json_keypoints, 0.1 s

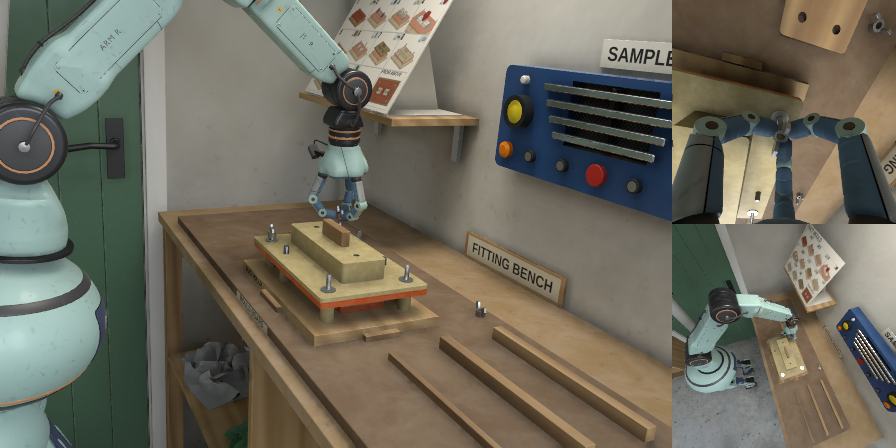R 530 28 117, 4 5 -100, 97 -25 3, 11, tips 0 -17 132, 10 5 132, -11 6 132. Base. Camera -24 -1071 475, 43 86 -29, 90 -43 6
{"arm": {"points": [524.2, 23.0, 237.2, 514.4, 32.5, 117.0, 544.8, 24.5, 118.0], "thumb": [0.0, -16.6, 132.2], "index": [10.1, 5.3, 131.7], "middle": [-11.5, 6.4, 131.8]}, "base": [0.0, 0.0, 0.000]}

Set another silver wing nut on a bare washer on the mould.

{"arm": {"points": [525.0, 20.9, 231.8, 520.8, 28.9, 111.7, 540.1, 23.8, 112.4], "thumb": [0.0, -12.2, 130.0], "index": [7.2, 1.8, 129.4], "middle": [-8.7, 3.0, 129.7]}, "base": [0.0, -0.2, 0.000]}
